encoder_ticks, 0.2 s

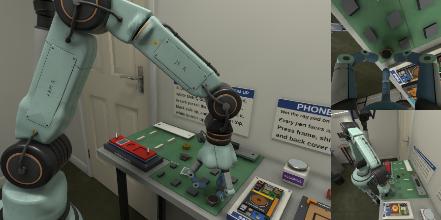R joints 17 7 112 5 49 8, 397 -117 31, 0 0 -100, 89 -45 0, 38, tips 0 -27 132, 24 14 132, -23 14 133. Torso joints 106. Base. Camera 147 -530 422, 25 91 -33, 96 -27 0
2239,2126,3321,2100,2608,2135,38,0,-27,132,24,14,132,-23,14,133,106,0,0,2048

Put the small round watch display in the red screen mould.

2236,2141,3329,2100,2583,2136,38,0,-28,132,23,14,133,-23,14,133,106,0,0,2048
